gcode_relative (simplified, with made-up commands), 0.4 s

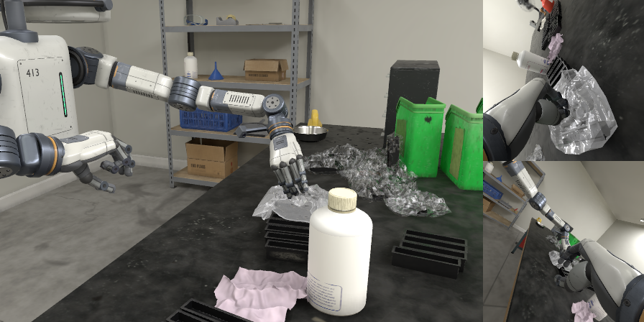R 404 -156 174, 16 57 -80, 21 78 59, 24, tips 15 27 124, 23 66 126, 6 67 126, -10 40 66, -22 39 60. L 632 197 52, 36 3 -93, -18 98 -4, 0, tips 14 -40 124, 22 -50 126, 5 -45 124, -12 -47 122, -28 -88 110. Camera 890 -741 425, -37 88 -29, 92 38 -1

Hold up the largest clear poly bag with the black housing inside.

T1 G91 G1 X0.0 Y0.0 Z0.0 A0.0 B0.0 C0.0 S24.3
T2 G91 G1 X-2.1 Y1.0 Z16.0
